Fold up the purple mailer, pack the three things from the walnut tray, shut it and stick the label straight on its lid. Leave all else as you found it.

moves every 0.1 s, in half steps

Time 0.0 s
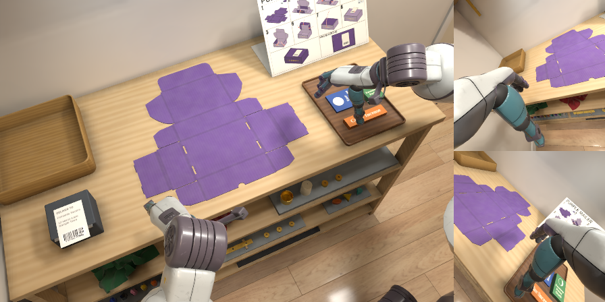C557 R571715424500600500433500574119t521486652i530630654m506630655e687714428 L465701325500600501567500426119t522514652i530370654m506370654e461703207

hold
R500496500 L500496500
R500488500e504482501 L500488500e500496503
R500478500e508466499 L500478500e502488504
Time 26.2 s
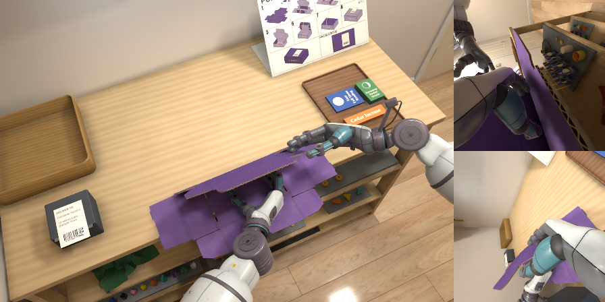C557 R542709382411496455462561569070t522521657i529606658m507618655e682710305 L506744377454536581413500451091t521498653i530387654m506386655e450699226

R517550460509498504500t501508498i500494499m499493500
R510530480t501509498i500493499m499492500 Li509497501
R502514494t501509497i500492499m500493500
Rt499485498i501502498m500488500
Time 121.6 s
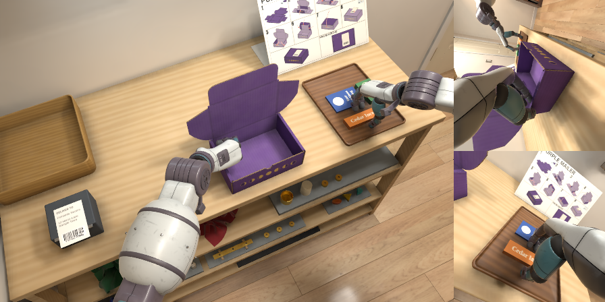C557 R601745437500600500460500592055t521520653i530595655m506595654e710671357 L482726398473571565408500461014t521460653i530425654m506425654e444680247

L500428493468500486500t500508501i500492501m500492501
L501454496479500492500t500510501i500489501m500490501
Lt500509501i500490501m500491501
L501500498497500498500t500506500i500494500
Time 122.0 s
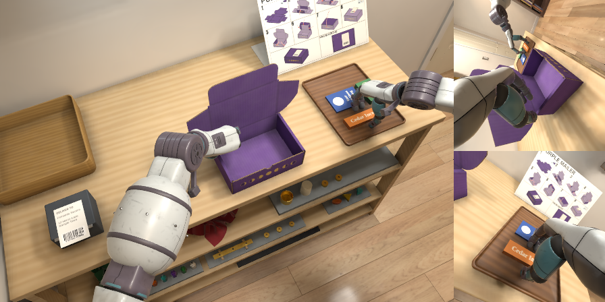C557 R601745437500600500460500592055t521521653i530595655m506595654e710671357 L482717396477581553408500461034t521469654i530415655m506414655e442675252

Rt500503500i500498500m500498500
Rt500506500i500494500m500495500
Rt500509500i500491500m500492500
Rt500511500i500489500m500490500
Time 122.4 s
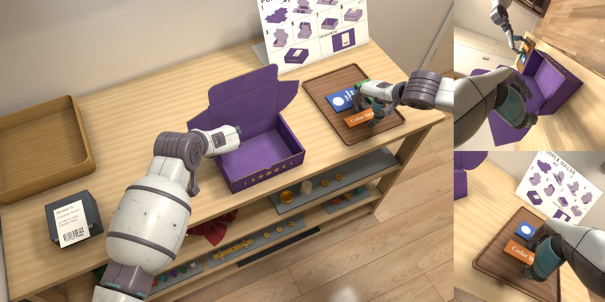C557 R601745437500600500460500592048t521524653i530592655m506592654e710671357 L482717396478582553408500461039t521472653i530412655m506412655e442675252

Rt500510500i500489500m500489500
Rt500509500i500489500m500489500
Rt500500499i500497499m500501500
Rt501507498i500495498m500501499
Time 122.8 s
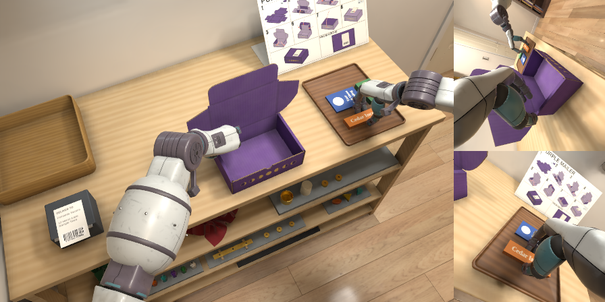C557 R601745437500600500460500592032t521530654i530582656m506582655e710671357 L483717396478582553408500461040t521472653i530412655m506412655e442675252

Rt501513496i500493497m500500498
Rt502515496i500491497m500496498
R500498500t502515497i500490497m500495498
R500492500
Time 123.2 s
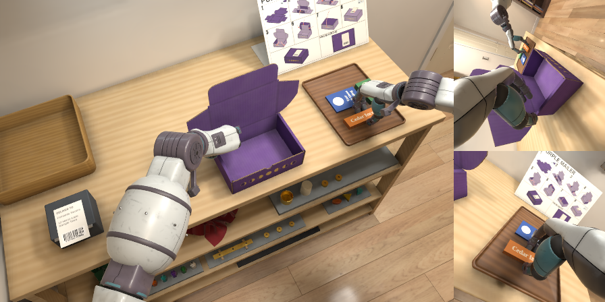C557 R601745437500600500460500592031t521532652i530583654m506584654e710671357 L483717396478582553408500461040t521472653i530412655m506412655e442675252

R500482500m500495499
R500462500
R500446500e508474509
R500436500
